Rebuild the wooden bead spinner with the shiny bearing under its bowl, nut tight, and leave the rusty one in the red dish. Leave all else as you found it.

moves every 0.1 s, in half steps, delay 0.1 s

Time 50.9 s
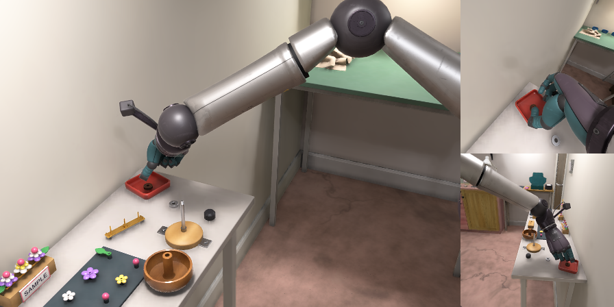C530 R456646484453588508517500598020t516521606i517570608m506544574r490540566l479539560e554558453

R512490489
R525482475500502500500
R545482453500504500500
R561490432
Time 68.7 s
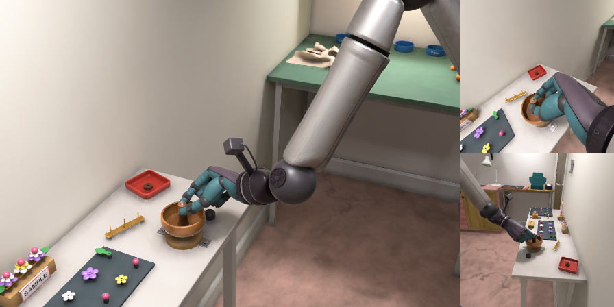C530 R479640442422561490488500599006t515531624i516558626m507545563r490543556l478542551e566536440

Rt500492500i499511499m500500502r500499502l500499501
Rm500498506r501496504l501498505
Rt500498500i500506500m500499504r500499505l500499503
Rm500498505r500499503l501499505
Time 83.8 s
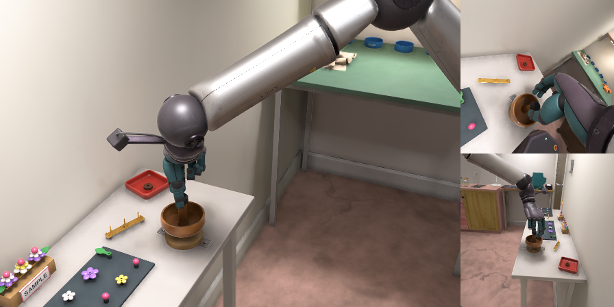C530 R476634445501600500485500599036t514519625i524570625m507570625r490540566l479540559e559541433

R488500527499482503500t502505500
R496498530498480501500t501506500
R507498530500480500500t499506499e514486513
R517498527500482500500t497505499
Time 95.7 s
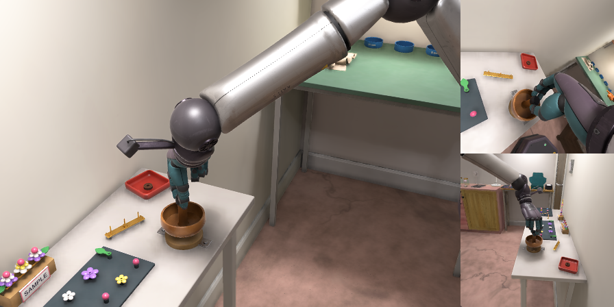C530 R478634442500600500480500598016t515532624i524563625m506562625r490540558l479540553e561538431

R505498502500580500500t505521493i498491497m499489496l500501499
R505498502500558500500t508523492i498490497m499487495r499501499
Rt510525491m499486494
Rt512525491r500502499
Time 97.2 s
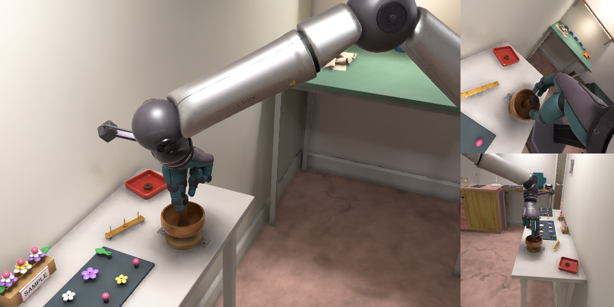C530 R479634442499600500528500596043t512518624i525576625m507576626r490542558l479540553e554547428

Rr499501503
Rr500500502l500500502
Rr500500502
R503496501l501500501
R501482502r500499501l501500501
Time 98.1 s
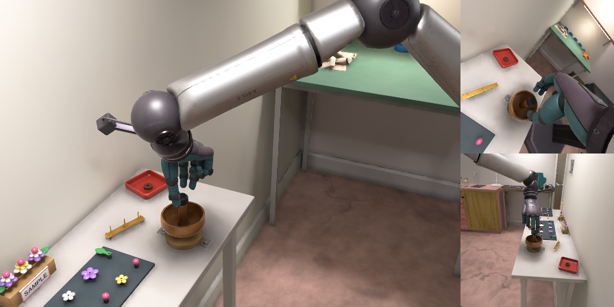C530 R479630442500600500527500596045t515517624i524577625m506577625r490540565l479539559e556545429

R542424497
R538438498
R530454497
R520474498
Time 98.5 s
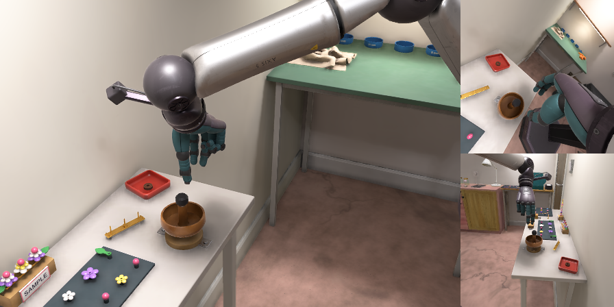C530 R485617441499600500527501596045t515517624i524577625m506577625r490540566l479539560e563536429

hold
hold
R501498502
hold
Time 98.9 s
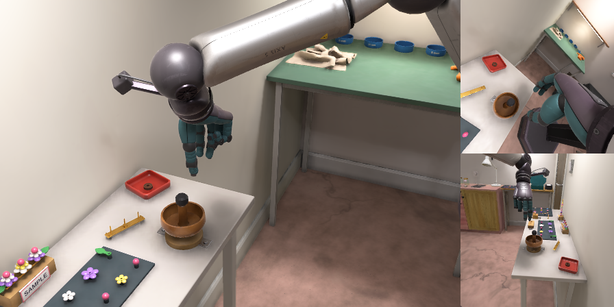C530 R487613441499600500527500596045t515517624i524577625m506577625r490540566l479539560e565534429

hold
hold
hold
hold
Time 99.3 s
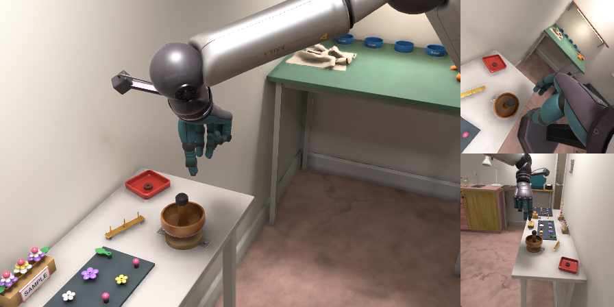C530 R487613441500600500527501596045t515517624i524577625m506577625r490540566l479539560e565534429

hold
hold
hold
hold
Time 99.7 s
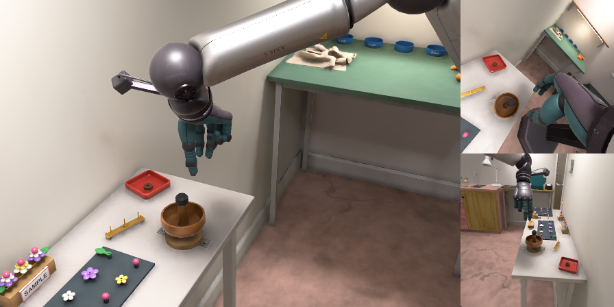C530 R487613441500600500527500596045t515517624i524577625m506577625r490540566l479539560e565534429

done
